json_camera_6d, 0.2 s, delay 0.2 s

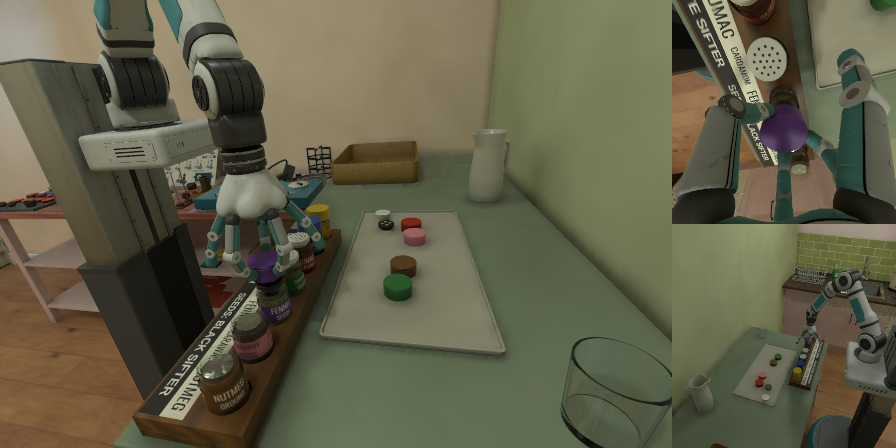R -113 58 494, 9 91 40, 17 38 -91, 51, tips 0 -33 146, 91 -30 144, 20 27 146, -20 28 146, -90 -29 145. Base. Camera 390, -9 -91 -40
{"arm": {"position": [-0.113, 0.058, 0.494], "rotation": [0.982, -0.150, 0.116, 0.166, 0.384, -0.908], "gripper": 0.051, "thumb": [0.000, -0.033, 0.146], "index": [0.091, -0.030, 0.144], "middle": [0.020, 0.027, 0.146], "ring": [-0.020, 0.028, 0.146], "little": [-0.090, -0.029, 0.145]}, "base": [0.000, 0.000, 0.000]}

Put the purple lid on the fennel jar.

{"arm": {"position": [-0.111, 0.074, 0.502], "rotation": [0.982, -0.150, 0.116, 0.166, 0.384, -0.908], "gripper": 0.036, "thumb": [0.000, -0.018, 0.140], "index": [0.092, -0.030, 0.144], "middle": [0.012, 0.017, 0.141], "ring": [-0.012, 0.017, 0.141], "little": [-0.090, -0.029, 0.145]}, "base": [0.000, 0.000, 0.000]}
